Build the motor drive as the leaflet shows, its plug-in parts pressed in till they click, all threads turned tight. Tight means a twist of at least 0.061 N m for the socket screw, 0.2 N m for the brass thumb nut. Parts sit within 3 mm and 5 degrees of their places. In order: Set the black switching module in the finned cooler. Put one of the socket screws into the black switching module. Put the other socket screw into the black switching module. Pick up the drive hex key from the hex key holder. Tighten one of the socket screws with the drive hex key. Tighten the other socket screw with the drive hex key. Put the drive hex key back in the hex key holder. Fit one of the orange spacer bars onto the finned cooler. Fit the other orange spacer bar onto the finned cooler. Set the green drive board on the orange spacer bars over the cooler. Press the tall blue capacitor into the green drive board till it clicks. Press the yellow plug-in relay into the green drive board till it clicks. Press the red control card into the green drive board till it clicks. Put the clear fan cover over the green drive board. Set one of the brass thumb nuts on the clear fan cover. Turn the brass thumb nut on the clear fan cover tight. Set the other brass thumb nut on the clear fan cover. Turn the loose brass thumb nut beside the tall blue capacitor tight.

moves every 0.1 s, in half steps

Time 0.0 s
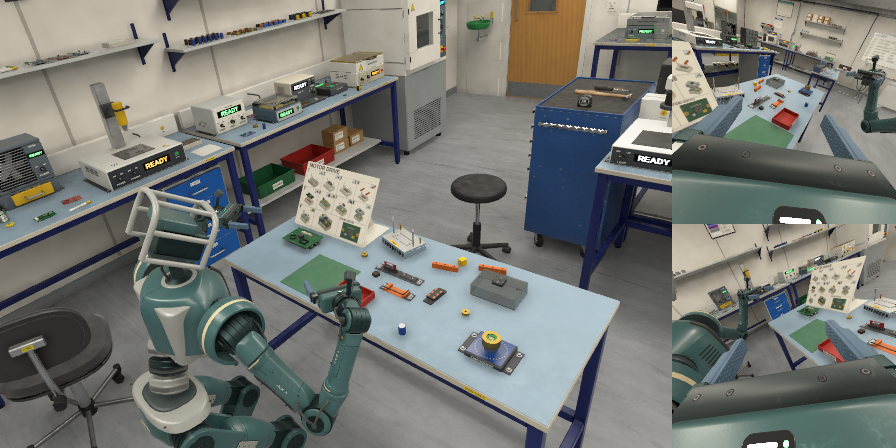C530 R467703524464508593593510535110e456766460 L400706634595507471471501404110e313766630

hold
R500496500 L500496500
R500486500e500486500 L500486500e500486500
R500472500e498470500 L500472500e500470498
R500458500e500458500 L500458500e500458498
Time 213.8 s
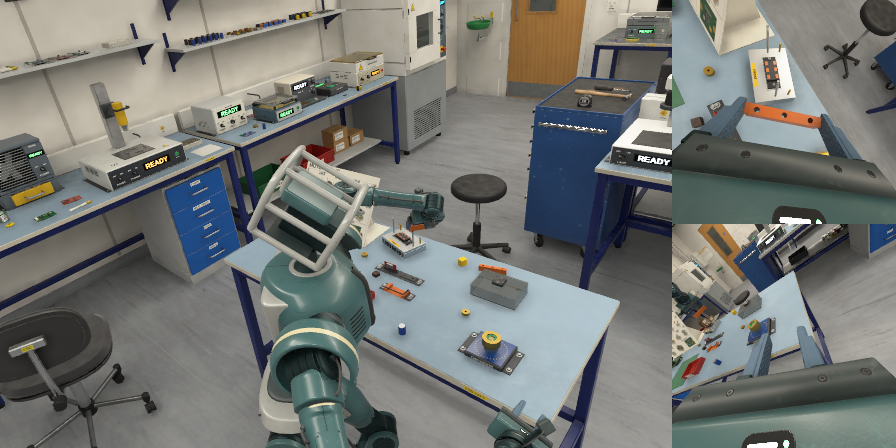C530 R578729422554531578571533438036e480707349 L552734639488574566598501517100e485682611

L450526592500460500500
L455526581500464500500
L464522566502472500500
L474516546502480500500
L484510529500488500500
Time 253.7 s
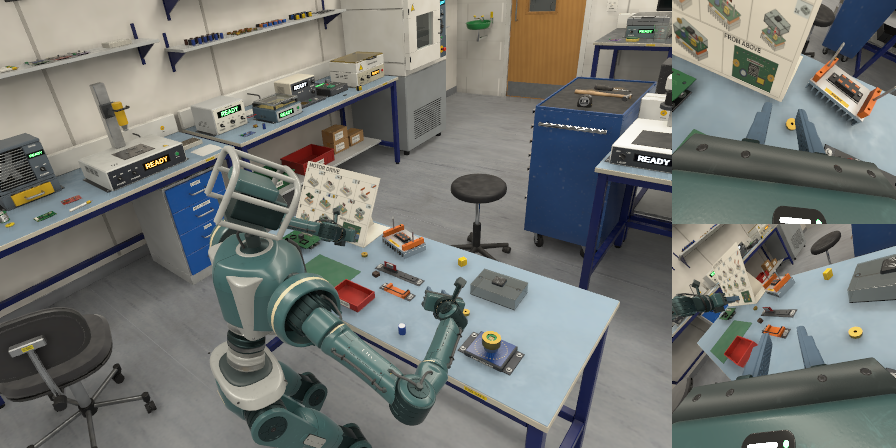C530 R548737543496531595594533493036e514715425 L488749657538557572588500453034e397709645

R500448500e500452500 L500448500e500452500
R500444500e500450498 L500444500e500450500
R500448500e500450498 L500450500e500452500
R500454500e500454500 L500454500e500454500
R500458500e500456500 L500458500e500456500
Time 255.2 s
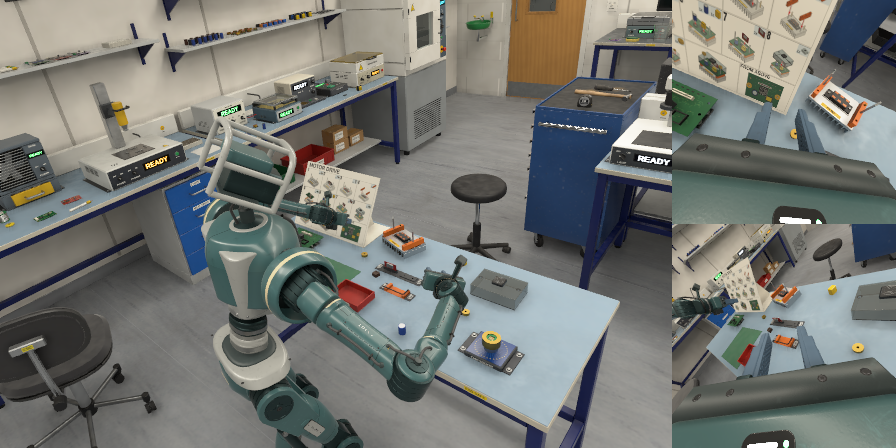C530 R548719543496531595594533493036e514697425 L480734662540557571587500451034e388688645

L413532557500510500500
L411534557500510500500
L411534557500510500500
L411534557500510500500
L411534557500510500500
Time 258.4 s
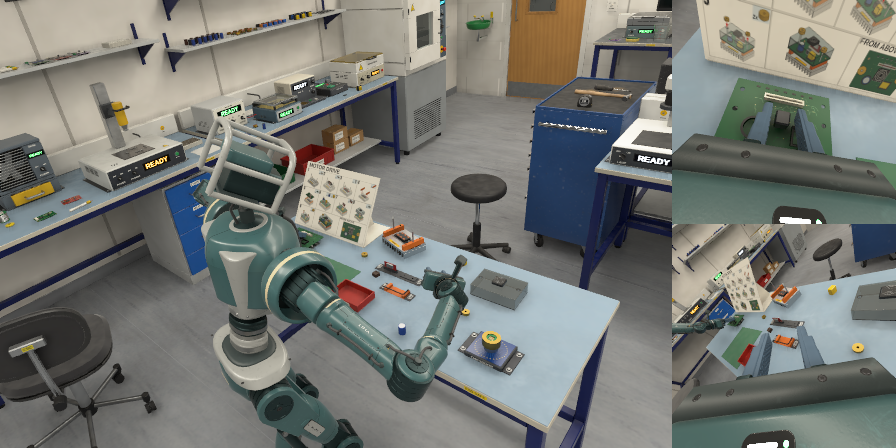C530 R548719543496531595594533493036e514697425 L432766700556556561574500433028e362678639

hold
hold
hold
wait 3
L502478498
L507456495
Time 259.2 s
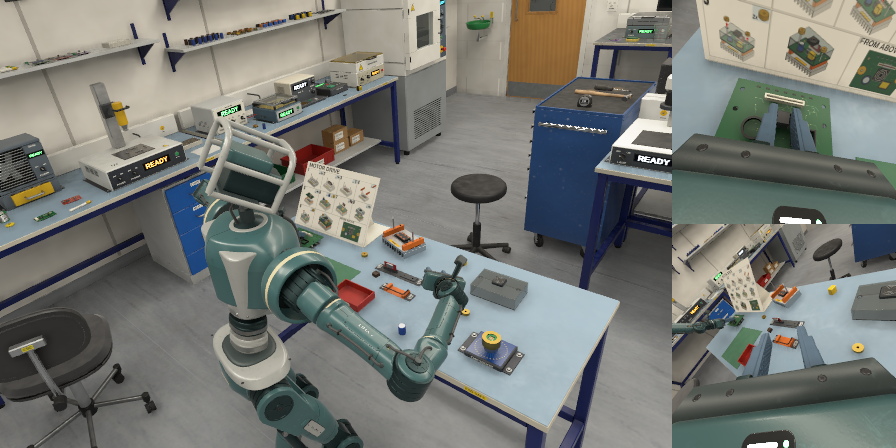C530 R548719543496531595594533493036e514697425 L432766700556557561574500433019e361677638

L524442483500502500500
L545446462500508500500
L566452446500510500500
L578460439500512500500
L586464432500514500500
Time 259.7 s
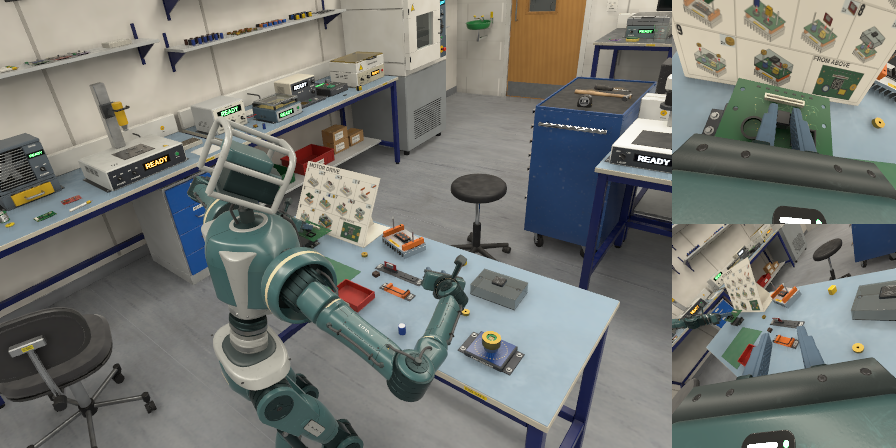C530 R548719543496531595594533493036e514697425 L444752690559557557570500428019e358673637

L586466432500514500500
L584466432500514500500
L586464432500514498500
L584464432500514498500
L584466432500514500500e541518519
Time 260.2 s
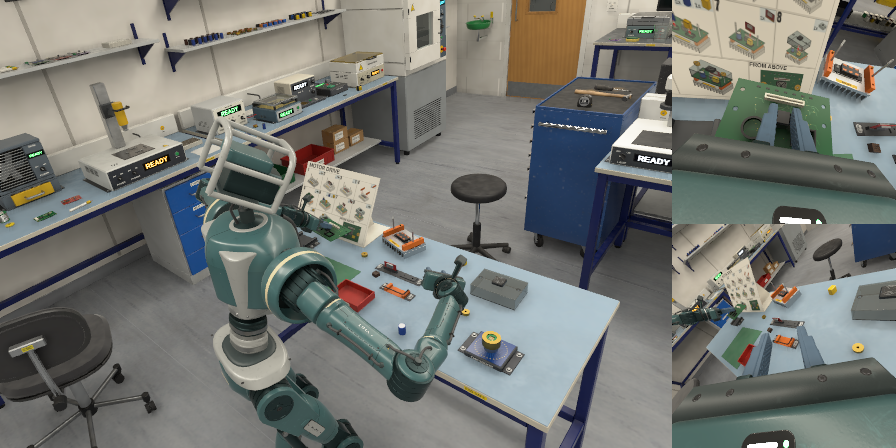C530 R548719543496531595594533493036e514697425 L466743672566557550560500420019e364677640

L586466432500514500500e549514520
L587466434500514498500
L591474443500512500500
L597480455500510500500
L605490475500510500500
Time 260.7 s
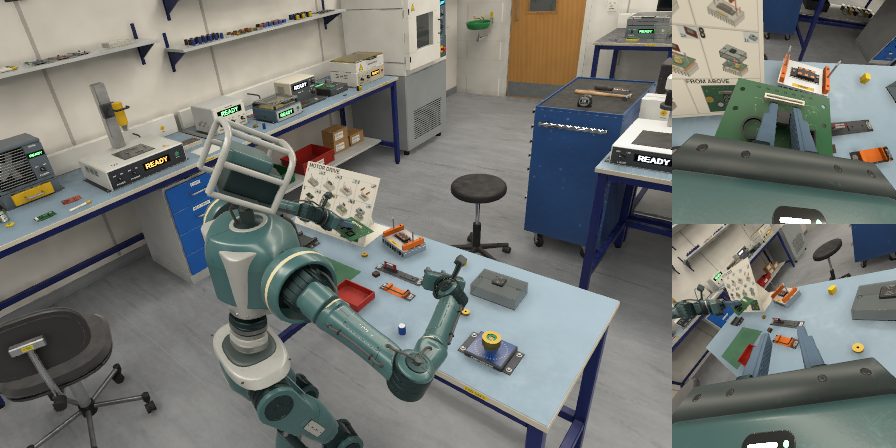C530 R548719543496531595594533493036e514697425 L487736658570557543552500414019e380683645

L605502495500508498500
L595512514
L577518522500502500500
L553516521
L531512517
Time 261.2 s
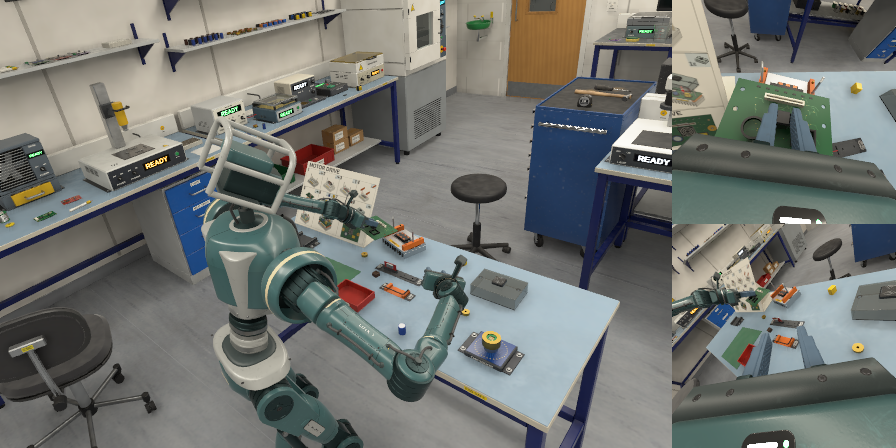C530 R548719543496531595594533493036e514697425 L511738659572557539547500412019e400688646

L512506509
L503502505
hold
hold
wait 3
L517500508
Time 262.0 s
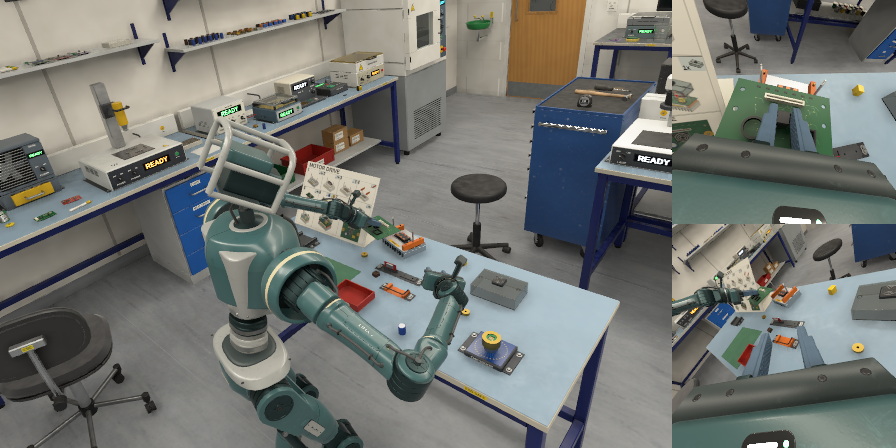C530 R548719543496531595594533493036e514697425 L514739660572557539548500412019e402688646

L538500514
L553498519
L555498522
L557498522
L557500522
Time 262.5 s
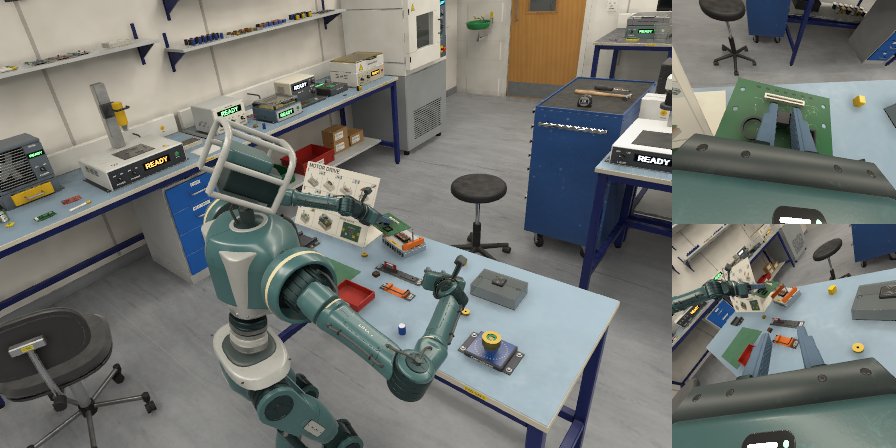C530 R548719543496531595594533493036e514697425 L526739665572557539548500412019e414689644

L557498522
L553500521
L543502517
L532504513
L517510508
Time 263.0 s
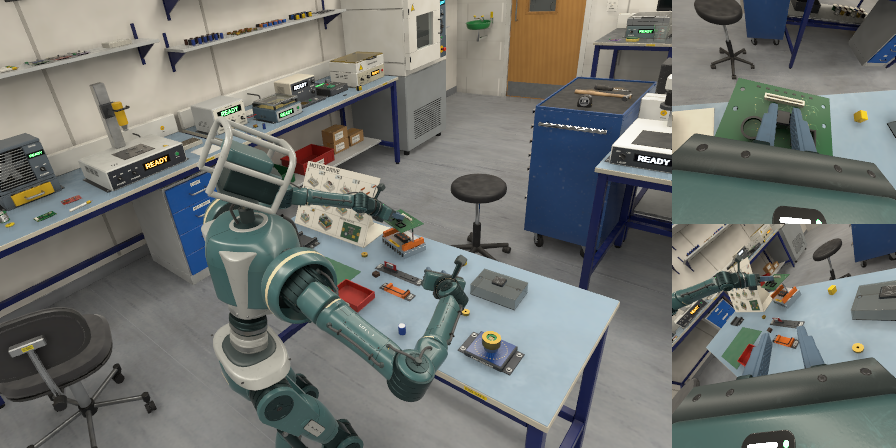C530 R548719543496531595594533493036e514697425 L538739670572557539548500412019e427689640

L506514501
L498512500
hold
hold
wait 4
L500502500
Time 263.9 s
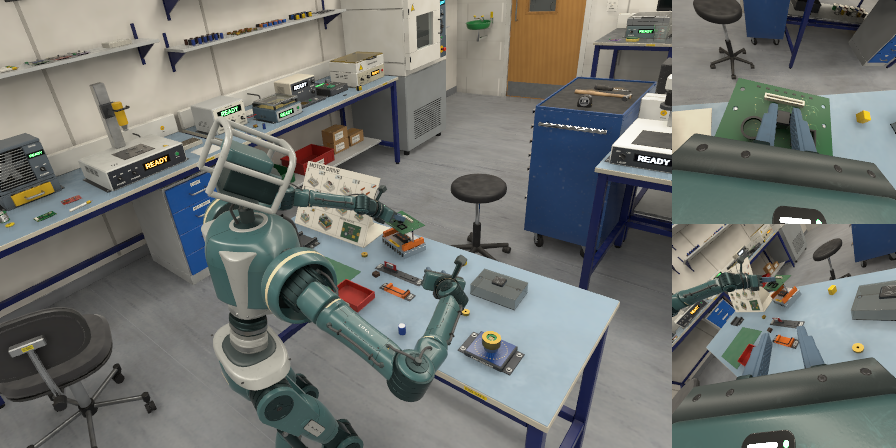C530 R548719543496531595594533493036e514697425 L540742670572557539548500412019e428690639

hold
L500502498
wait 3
L500500500
hold
hold
L500502500
L502504502
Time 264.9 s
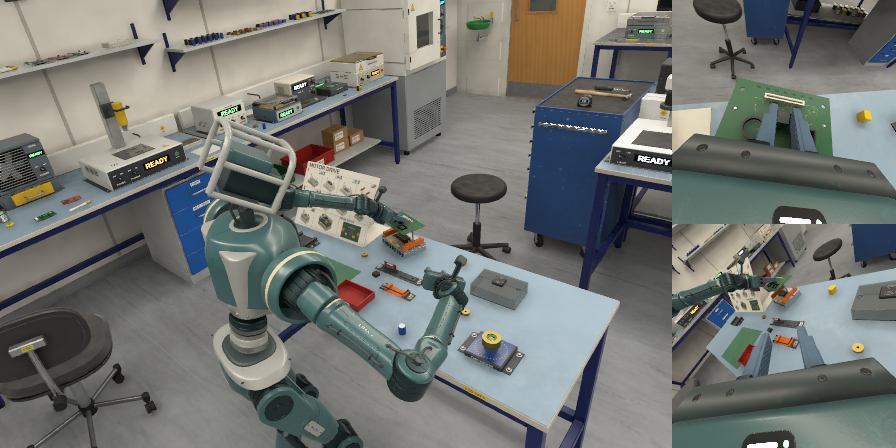C530 R548719543496531595594533493036e514697425 L540743670572557539548500412019e428690639

hold
hold
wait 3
L500516500
L500532500
L500548500
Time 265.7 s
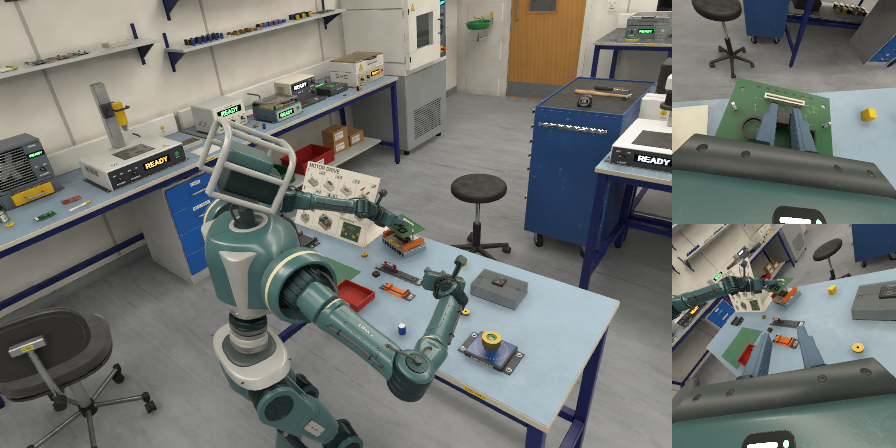C530 R548719543496531595594533493036e514697425 L540747671572557539548500412019e429692638

L498548500
L498540500
L500530500
L500522500
L500516500
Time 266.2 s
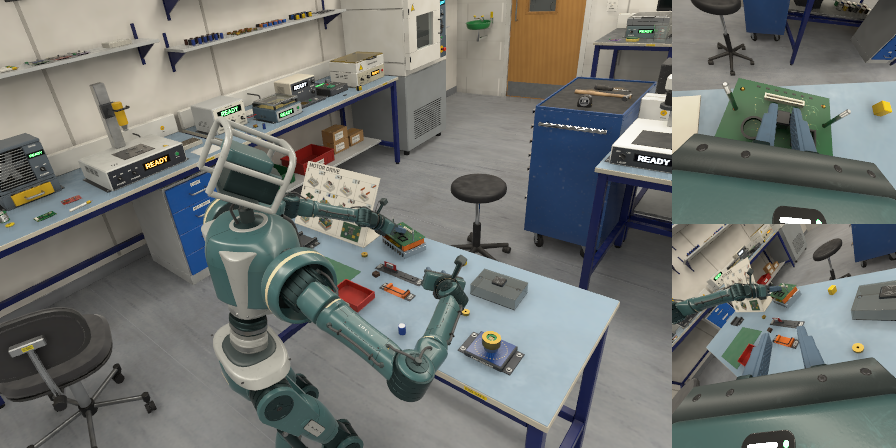C530 R548719543496531595594533493036e514697425 L540756671572557539548500412019e431698635

L500508500
hold
hold
L498502500500500500510
L498502500500500500507
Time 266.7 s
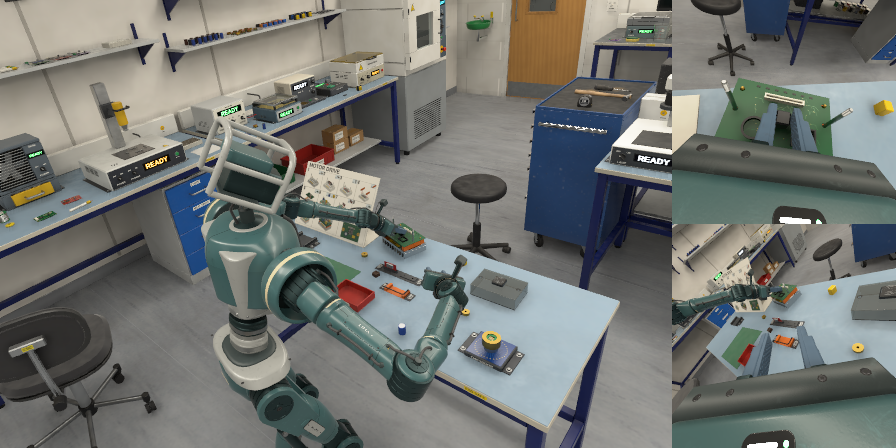C530 R548719543496531595594533493036e514697425 L540757671573556539548500412021e431698635

hold
hold
L500496500
L493482496
L485468493
L480456490
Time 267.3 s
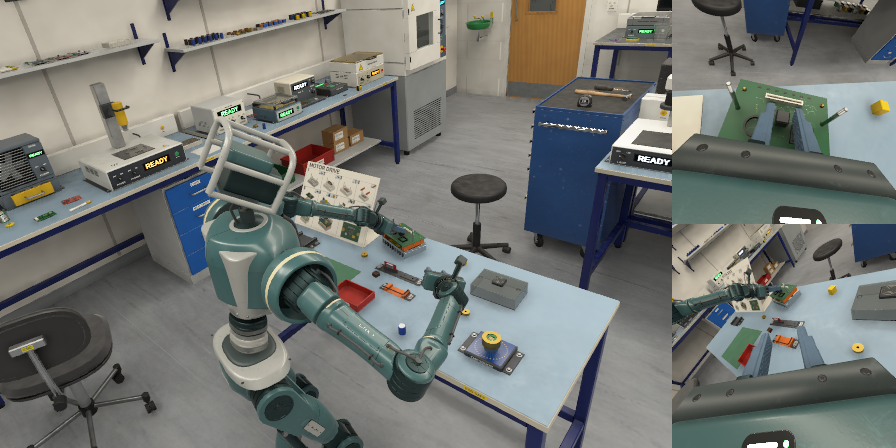C530 R548719543496531595594533493036e514697425 L538754670572557539548500412026e429697637

L480454488
L484462490
L489476494
L495488497
hold
